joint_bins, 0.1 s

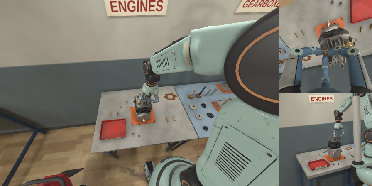R joints -13 8 116 -2 50 -28, 391 89 254, 1 0 -100, 74 67 0, 14, tips 0 -16 133, 12 8 133, -13 7 133. Torso joints 296. Base. Head -8 50. Camera 48 199 744, 64 -9 -77, -14 -99 0

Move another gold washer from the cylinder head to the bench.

128 125 124 128 135 128 0 128 128 128 127 128 128 128 128 128 128 128 128 128 128 128
